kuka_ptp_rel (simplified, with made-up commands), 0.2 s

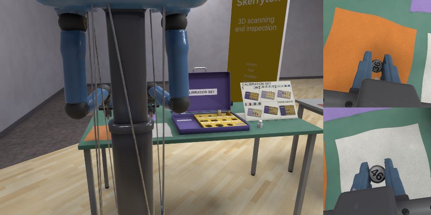R joints -17 -15 113 -11 -65 19, 461 -140 130, 57 -1 -82, -1 -100 0, 25. L joints -16 -15 113 -10 -65 17, 461 140 131, 57 -1 -82, -1 -100 0, 19. Torso joints 801. Base. Camera -984 8 594, 95 -14 -29, -15 -99 -1

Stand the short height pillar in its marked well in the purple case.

R: PTP_REL {A1 0.10, A2 0.11, A3 -0.14, A4 0.09, A5 0.02, A6 -0.11}
R: GRIP(0.0)
L: PTP_REL {A1 -0.01, A2 0.13, A3 -0.15, A4 0.00, A5 -0.03, A6 0.00}
L: GRIP(1.2)
SET_base({forward 3.8, left -50.9, turn_left 0.00})
